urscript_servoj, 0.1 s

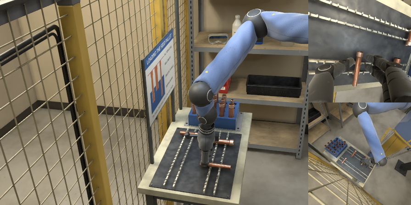R joints 88 20 -112 105 -82 -18 -116, 697 -92 61, 15 -24 -96, 36 -89 28, 29, tips 0 -26 177, 15 25 178, -15 25 178. Torso joints 839. Base. Camera 139 1022 976, 52 -72 -46, -83 -55 -7
servoj([1.5380, 0.3524, -1.9550, 1.8360, -1.4368, -0.3056, -2.0191])
rq_move(207)
set_thumb([0.000, -0.026, 0.177])
set_index([0.015, 0.025, 0.178])
set_middle([-0.015, 0.025, 0.178])
set_torso([0.839])
set_base([0.000, 0.000, 0.0000])

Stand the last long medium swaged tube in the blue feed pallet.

servoj([1.5808, 0.3381, -2.0281, 1.8385, -1.3686, -0.2810, -2.0160])
set_thumb([0.000, -0.026, 0.176])
set_torso([0.829])
set_base([0.000, 0.000, 0.0003])
